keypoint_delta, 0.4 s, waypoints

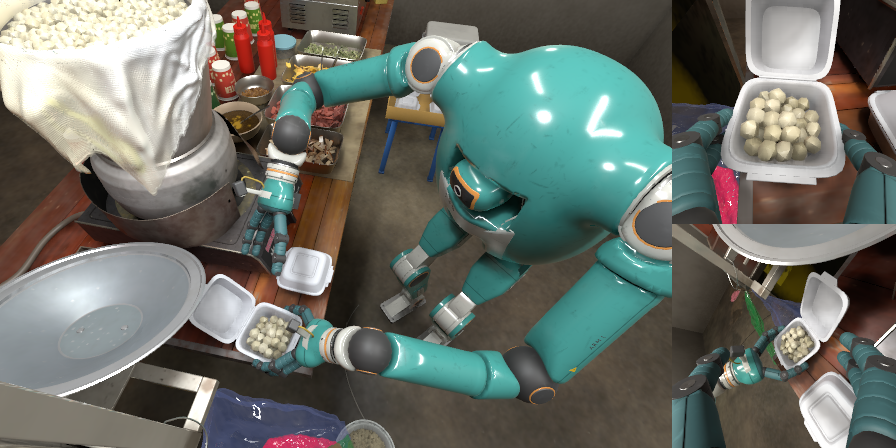R -119 554 319, -21 61 -76, -51 59 62, 122, tips 0 -70 145, 12 69 147, -12 69 147. L -99 705 215, -74 61 27, 35 1 94, 105, tips 0 62 145, 12 -62 147, -12 -58 147. Camera 736, 3 81 58, 100 -4 0

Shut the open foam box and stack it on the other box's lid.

R500500500502497497498503503t500500500i500500500m500500500 L531504501483499476507500500t500489502i500512501m500507501
